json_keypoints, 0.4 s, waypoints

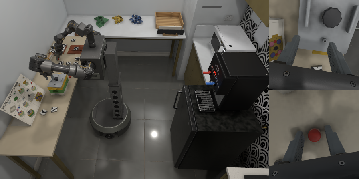R 631 -402 21, 34 -4 -94, -12 -99 0, 40. L 497 130 205, 0 -9 -100, -99 11 0, 53. Base. Camera -354 1400 1522, 1 -65 -76, -100 -2 0
{"right": {"points": [589.9, -397.8, 133.5, 634.6, -372.6, 20.9, 627.3, -432.3, 20.7]}, "left": {"points": [497.5, 140.8, 324.2, 460.5, 134.2, 204.5, 533.4, 126.4, 204.8]}, "base": [0.0, 0.0, 0.000]}

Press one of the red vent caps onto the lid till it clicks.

{"right": {"points": [589.9, -397.8, 133.4, 632.2, -392.4, 20.8, 629.7, -412.5, 20.7]}, "left": {"points": [497.6, 140.7, 324.2, 460.5, 134.1, 204.5, 533.5, 126.3, 204.8]}, "base": [-0.1, 0.0, 0.000]}
